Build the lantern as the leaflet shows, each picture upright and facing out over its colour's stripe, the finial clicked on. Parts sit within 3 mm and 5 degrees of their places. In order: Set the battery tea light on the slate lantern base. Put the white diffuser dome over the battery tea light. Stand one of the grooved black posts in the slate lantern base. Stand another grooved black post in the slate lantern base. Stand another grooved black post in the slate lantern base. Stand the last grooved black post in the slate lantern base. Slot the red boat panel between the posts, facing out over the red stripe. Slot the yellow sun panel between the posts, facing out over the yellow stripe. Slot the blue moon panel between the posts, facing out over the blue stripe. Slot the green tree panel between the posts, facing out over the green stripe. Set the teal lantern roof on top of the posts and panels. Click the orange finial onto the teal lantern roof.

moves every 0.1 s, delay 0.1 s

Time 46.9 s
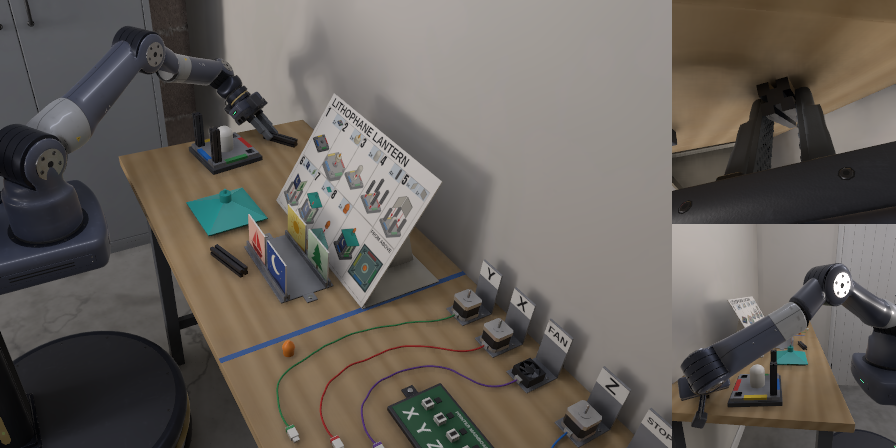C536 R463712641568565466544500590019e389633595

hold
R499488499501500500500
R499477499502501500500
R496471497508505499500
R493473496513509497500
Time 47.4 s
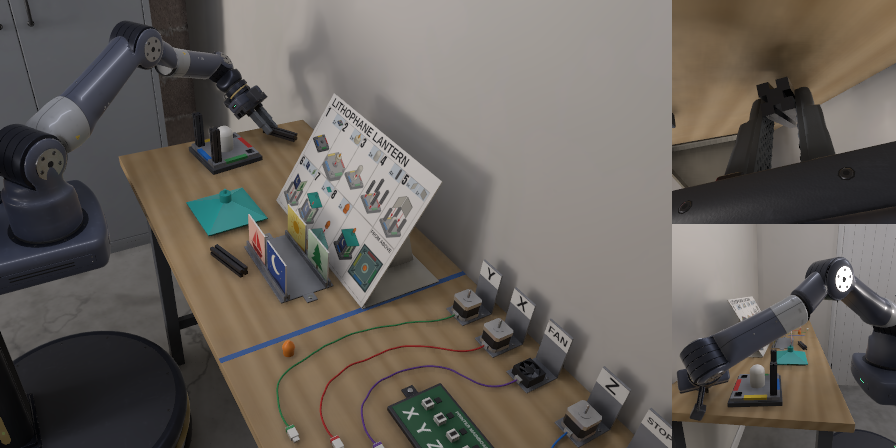C536 R462704641568566468547495588019e389627593

R491477495518511497500
R489484495521513497500
R489487495522514497500
R488490496521514497500
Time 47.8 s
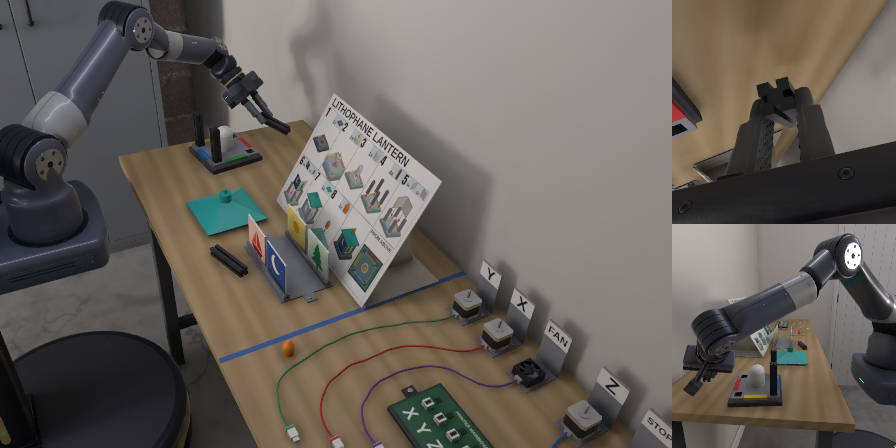C536 R458697639565572476562469572019e386614587

R489491495521514498500
R489491496522514498500
R489491496522514498500
R488492496521514499500
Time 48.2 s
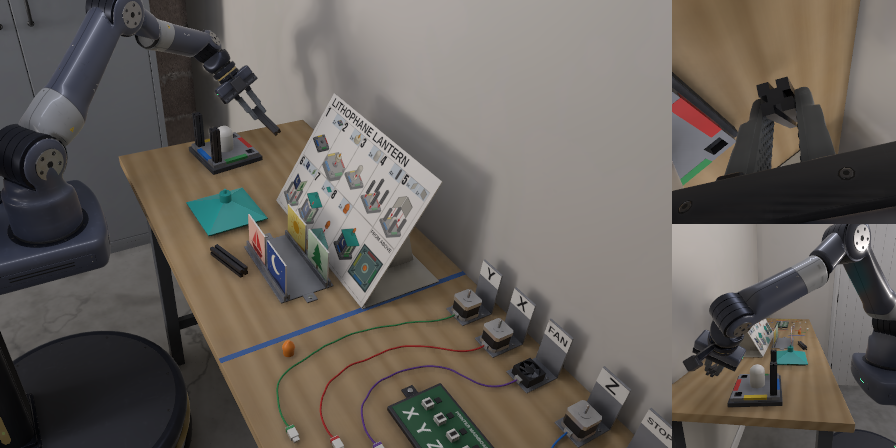C536 R453693637562577487574448543019e383604580

R489492496521514500500
R489491497521514500500
R489491497522515500500
R489491497521515501500
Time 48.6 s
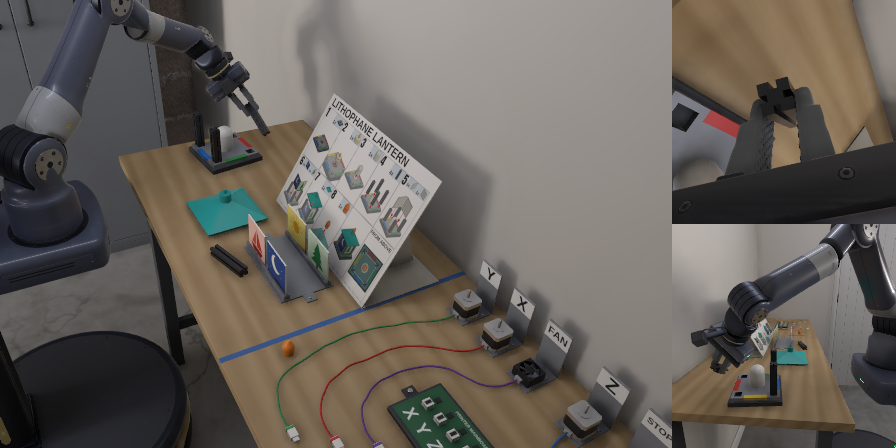C536 R448690636560580499580441507019e380596574

R490490497521514502500
R490490497521514502500
R489490497521515503500
R489490497521515504500
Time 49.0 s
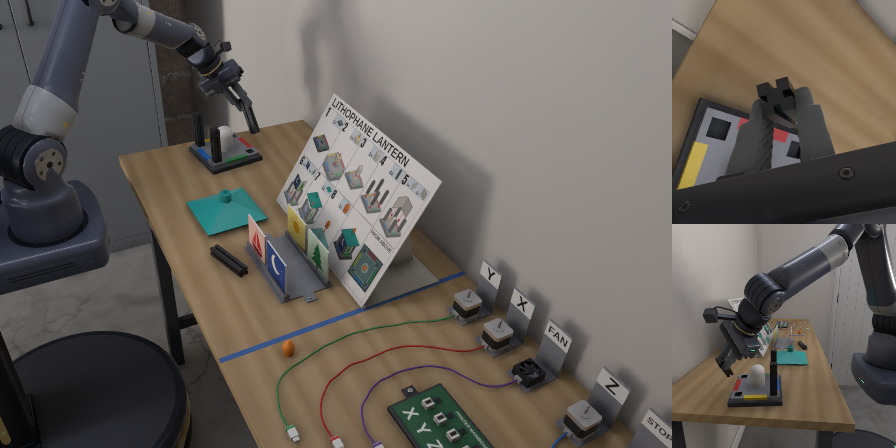C536 R444686635557581512580448471019e377590567

R489490497521514504500
R489490497521514505500
R490491497520515506500
R490492497520515506500
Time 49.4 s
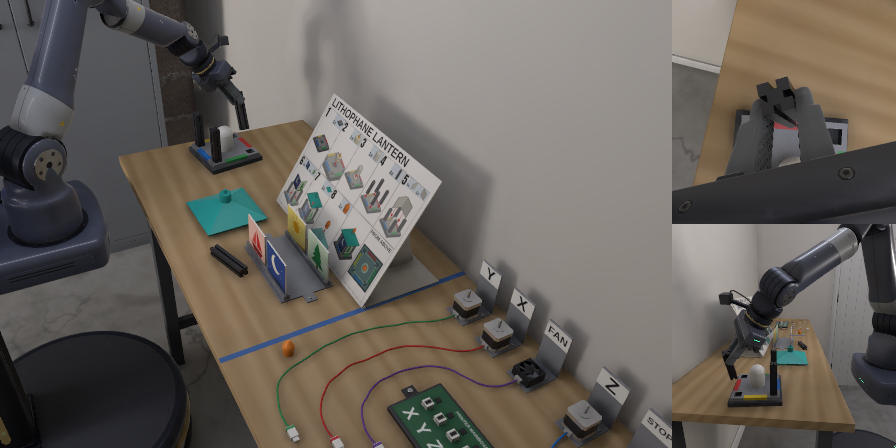C536 R439682634554581525574469440019e374584560

R490495497520514506500
R490498496518513506500
R492505497515510506500
R495511498511507504500
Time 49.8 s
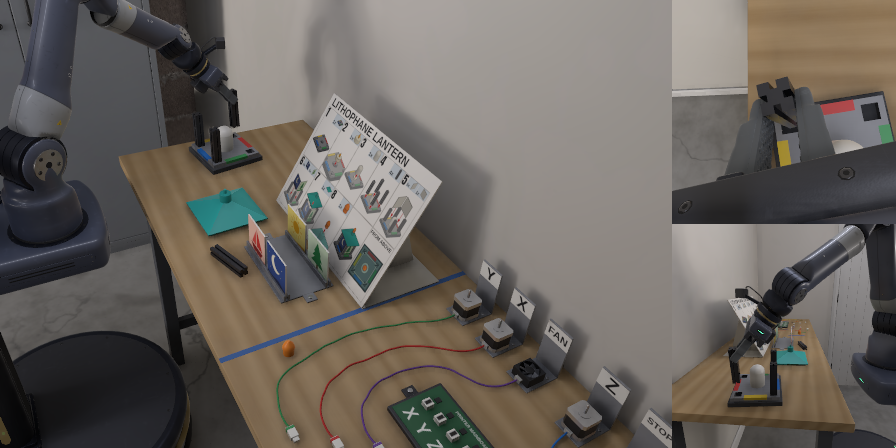C536 R435682633551578536562495422019e373582556

R498514498506505502500
R499513498
R499509499
hold
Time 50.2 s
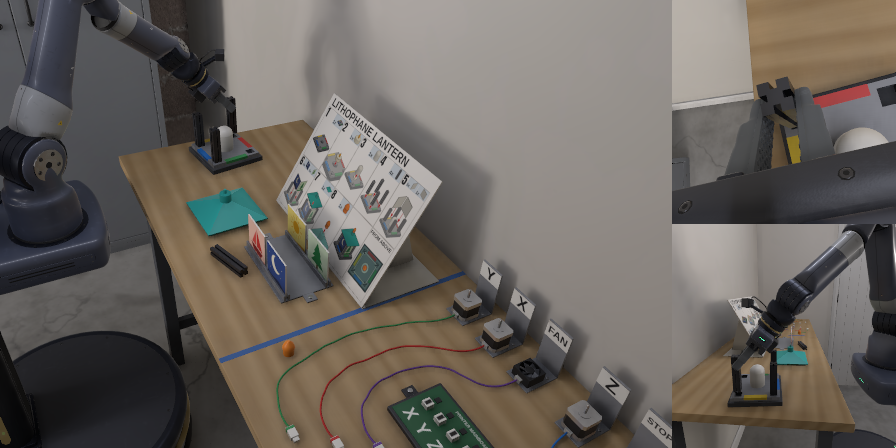C536 R434687632551577538559500419019e374583558

hold
R500498499501500500500
hold
hold
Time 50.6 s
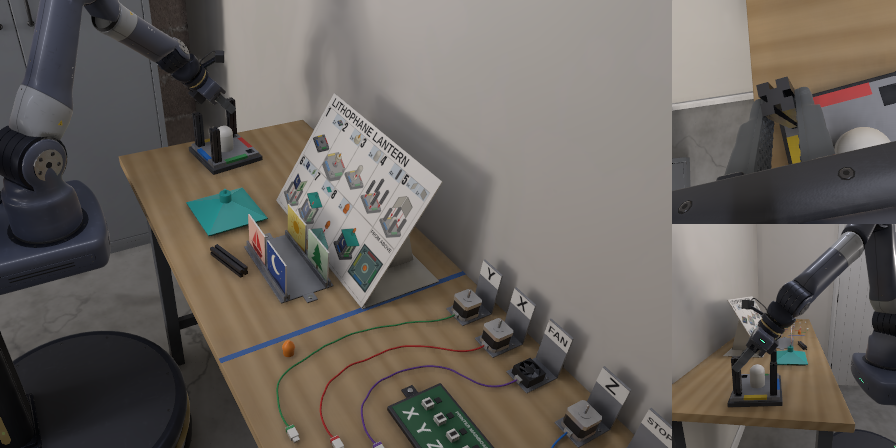C536 R434687632551577538559501419019e374583558

R500500499
R500502499
R500504498
R500504498
R500504498
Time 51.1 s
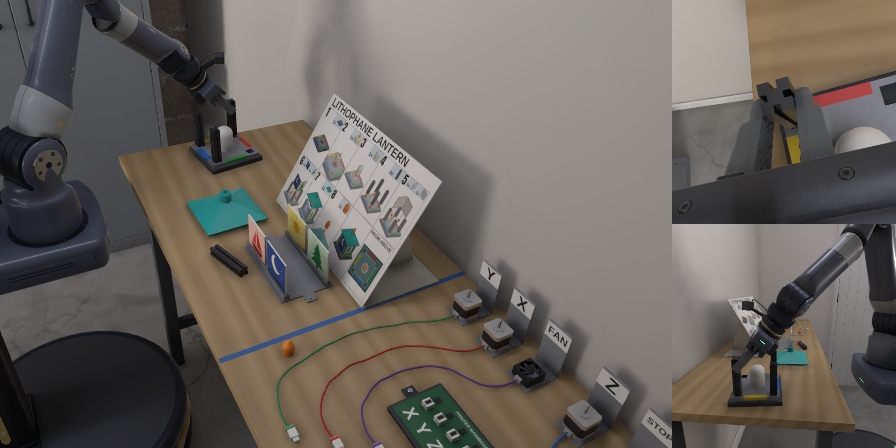C536 R434689632551577538559501419019e374584559

R500505499
R500505499
R499505499
R499505499
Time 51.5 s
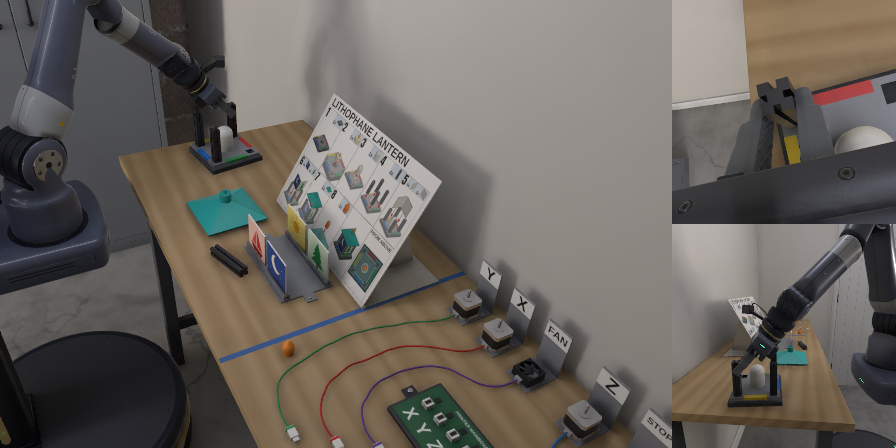C536 R434691632551577538559501419019e375585560

hold
R500500499
hold
hold
R500500499500500500515
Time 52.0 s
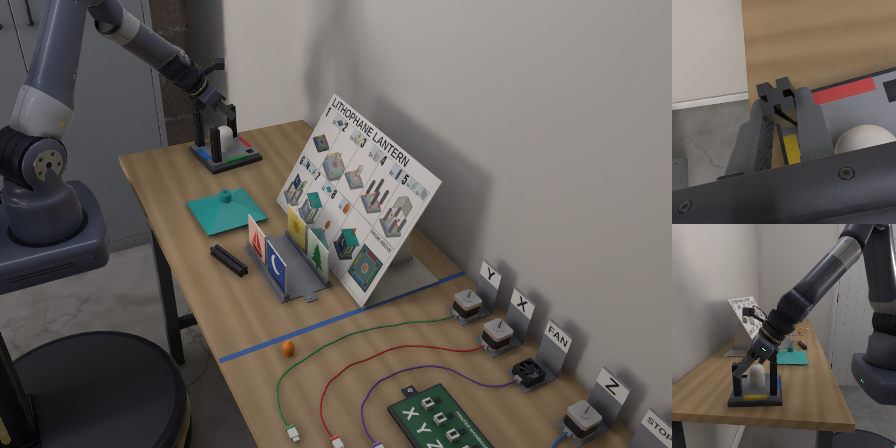C536 R434692632551577538559501419019e375585560

hold
hold
hold
hold
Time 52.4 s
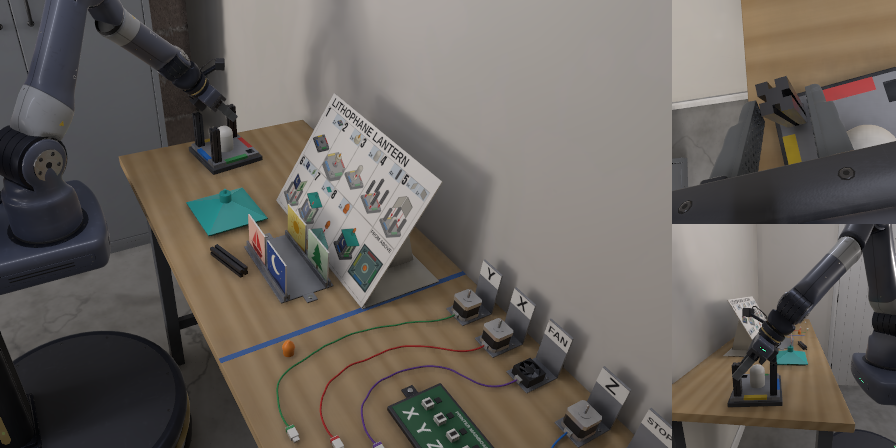C536 R434692632551577538559501419034e375585561

hold
hold
hold
hold
R494491495
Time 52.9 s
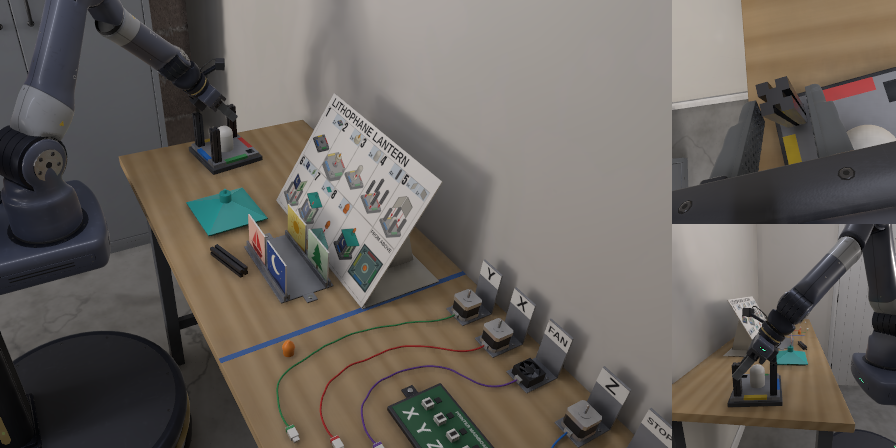C536 R434692632551577538559501419034e375585561

R488482490
R484476485499499500500
R482474480497498499500
R484477470492495497500
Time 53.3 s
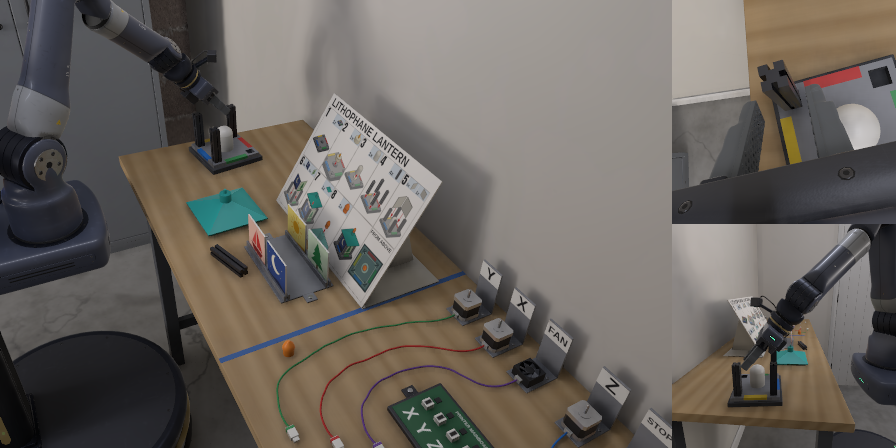C536 R428683626551577537560499420034e369579551

R489484460487492495500
R495491453482490494500
R499497450480488494504
R500501450479488495500
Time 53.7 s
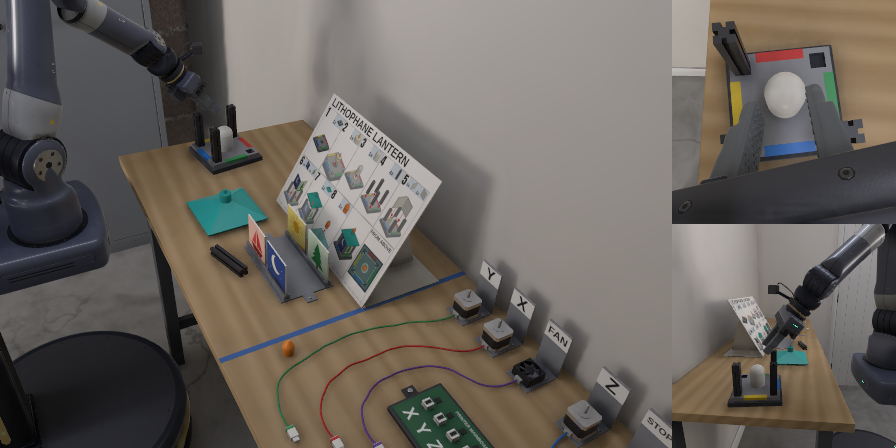C536 R426678607554580527570475433038e363574539

R502503451478488495500
R503507453478488496500
R503510454478488497504
R503512456477488499500
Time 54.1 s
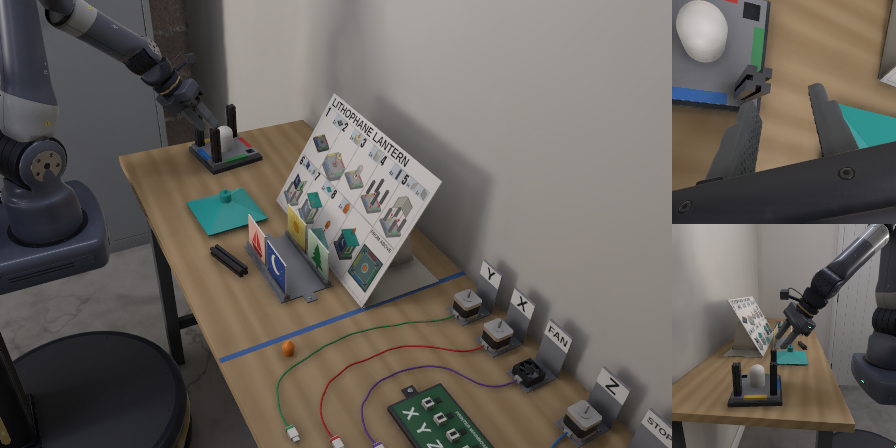C536 R427681586557582511578451460042e361572532

R503512457477488500500
R503513457478488500500
R502512458478488501503
R502511458477488502500
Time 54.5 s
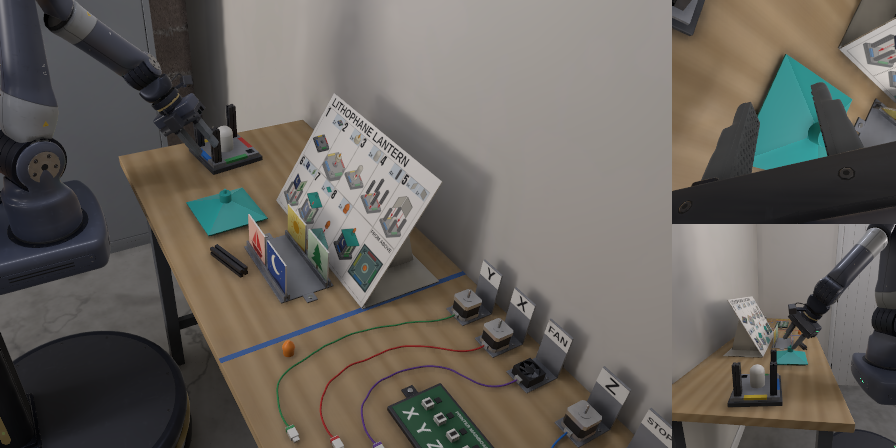C536 R429687568557582494582443494045e363572532

R501510459478489503500
R501510459478489504500
R501509459478489504500
R501509460478489505500
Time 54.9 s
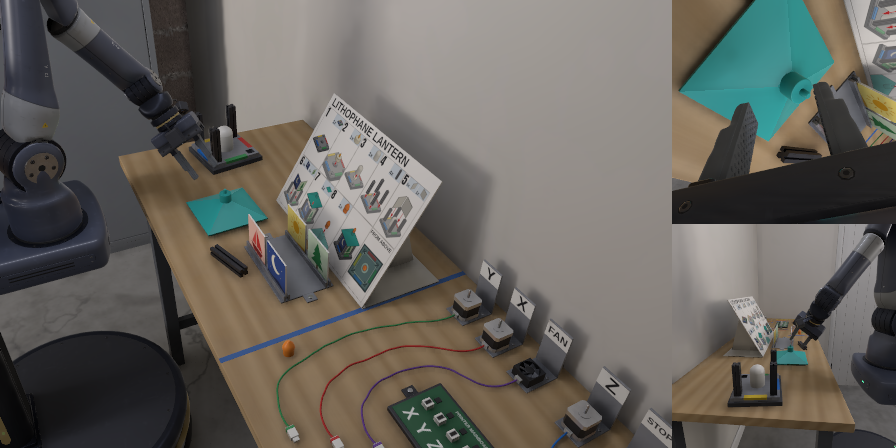C536 R431691550556579477582450528045e366573533

R501508460478489506500
R501507460478489507500
R501507460478490507500
R502507460479490507500
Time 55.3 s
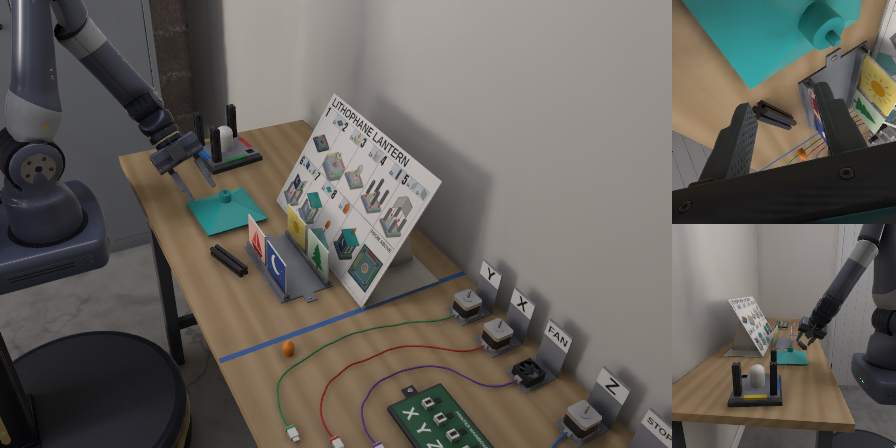C536 R432695532555574461578471555045e373575535

R503507460479490508500
R505509462482491508500
R508512465485493506500
R510514473490496504500
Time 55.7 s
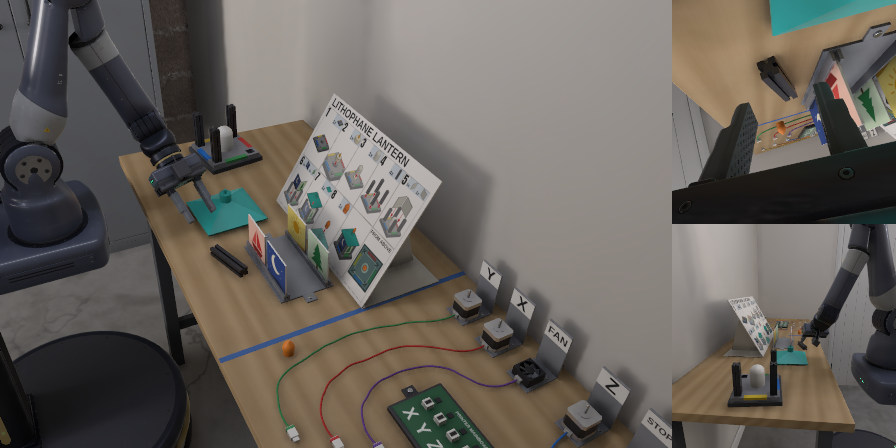C536 R435699516554567449571496570045e384579536

R510513482495498502500
R506507491
hold
R500500500
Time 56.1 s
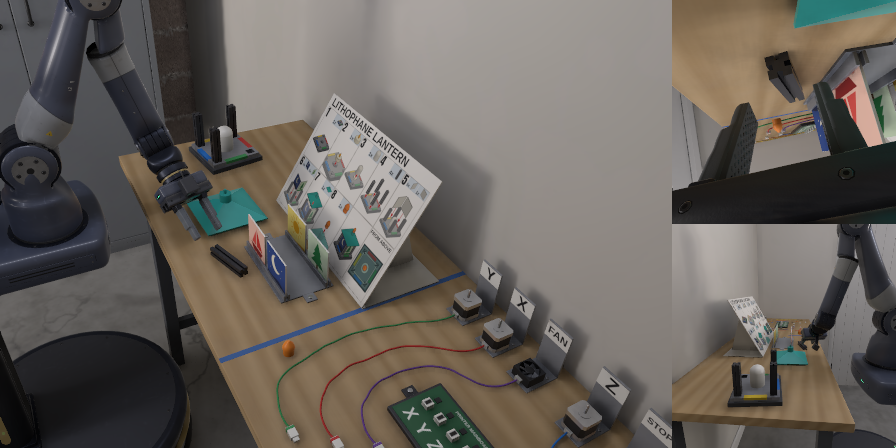C536 R438703511554565447570501572045e391582536

hold
R501500499
R504505495
R508510491
